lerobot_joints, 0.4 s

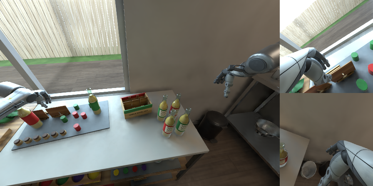R joints 45 86 -30 101 -108 73 -141, 606 -432 1132, 0 0 -100, 98 -20 0, 104, tips 9 -10 133, 25 112 135, 7 113 135, -11 113 131. L joints 21 72 -23 86 57 -54 31, 642 646 954, 0 0 -100, -96 -27 0, 24, tips 15 -31 134, 26 -70 135, 7 -70 135, -11 -44 72. Torso joints 779. Base. Camera 140 2 1487, 76 1 -65, 1 -100 0
{"right_j1.pos": 44.9, "right_j2.pos": 86.0, "right_j3.pos": -29.8, "right_j4.pos": 101.1, "right_j5.pos": -108.5, "right_j6.pos": 72.7, "right_j7.pos": -140.6, "right_grip.pos": 100, "right_thumb_x.pos": 8.8, "right_thumb_y.pos": -10.0, "right_thumb_z.pos": 133.1, "right_index_x.pos": 24.9, "right_index_y.pos": 112.3, "right_index_z.pos": 134.9, "right_middle_x.pos": 6.5, "right_middle_y.pos": 112.7, "right_middle_z.pos": 135.3, "right_ring_x.pos": -11.4, "right_ring_y.pos": 113.1, "right_ring_z.pos": 131.3, "left_j1.pos": 21.4, "left_j2.pos": 71.9, "left_j3.pos": -22.6, "left_j4.pos": 85.6, "left_j5.pos": 56.6, "left_j6.pos": -54.2, "left_j7.pos": 30.9, "left_grip.pos": 23, "left_thumb_x.pos": 15.3, "left_thumb_y.pos": -30.7, "left_thumb_z.pos": 134.3, "left_index_x.pos": 25.9, "left_index_y.pos": -70.5, "left_index_z.pos": 135.2, "left_middle_x.pos": 6.7, "left_middle_y.pos": -70.5, "left_middle_z.pos": 135.0, "left_ring_x.pos": -10.8, "left_ring_y.pos": -43.8, "left_ring_z.pos": 71.8, "t1.pos": 779.5, "forward.pos": 0.0, "left.pos": 0.0, "turn_left.pos": 0.0}

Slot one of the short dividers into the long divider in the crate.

{"right_j1.pos": 44.9, "right_j2.pos": 86.0, "right_j3.pos": -29.8, "right_j4.pos": 101.1, "right_j5.pos": -108.5, "right_j6.pos": 72.7, "right_j7.pos": -140.6, "right_grip.pos": 100, "right_thumb_x.pos": 8.8, "right_thumb_y.pos": -9.9, "right_thumb_z.pos": 133.1, "right_index_x.pos": 24.9, "right_index_y.pos": 112.2, "right_index_z.pos": 134.9, "right_middle_x.pos": 6.5, "right_middle_y.pos": 112.7, "right_middle_z.pos": 135.4, "right_ring_x.pos": -11.4, "right_ring_y.pos": 113.0, "right_ring_z.pos": 131.4, "left_j1.pos": 21.6, "left_j2.pos": 70.5, "left_j3.pos": -23.3, "left_j4.pos": 83.4, "left_j5.pos": 55.9, "left_j6.pos": -52.9, "left_j7.pos": 29.7, "left_grip.pos": 23, "left_thumb_x.pos": 15.4, "left_thumb_y.pos": -30.6, "left_thumb_z.pos": 134.3, "left_index_x.pos": 25.7, "left_index_y.pos": -70.0, "left_index_z.pos": 135.0, "left_middle_x.pos": 7.1, "left_middle_y.pos": -70.8, "left_middle_z.pos": 134.8, "left_ring_x.pos": -10.6, "left_ring_y.pos": -43.4, "left_ring_z.pos": 71.7, "t1.pos": 779.5, "forward.pos": 0.1, "left.pos": -0.2, "turn_left.pos": 0.0}
